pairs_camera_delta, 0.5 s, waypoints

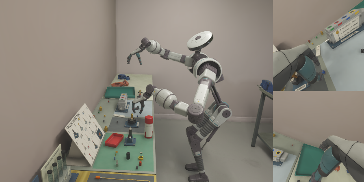R -20 -308 2346, -2 95 31, -96 -11 27, 119, tips 21 -14 152, 30 130 154, 6 130 155. L 9 186 1938, -4 95 31, 100 6 -4, 18, tips 22 -32 153, 23 -84 155, 8 -55 93. Base. Camera 834, 2 -95 -31

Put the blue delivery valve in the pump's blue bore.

R: position x=+0 y=+0 z=+0 thumb thumb_x=+0 thumb_y=+0 thumb_z=+0 | L: position x=+0 y=+33 z=+11 rotation rx=+0.0 ry=+0.0 rz=-0.1 thumb thumb_x=+0 thumb_y=+0 thumb_z=+0 index index_x=+0 index_y=+0 index_z=+0 middle middle_x=+0 middle_y=+0 middle_z=+0 | base forward=+0 left=+0 turn_left=+0.0
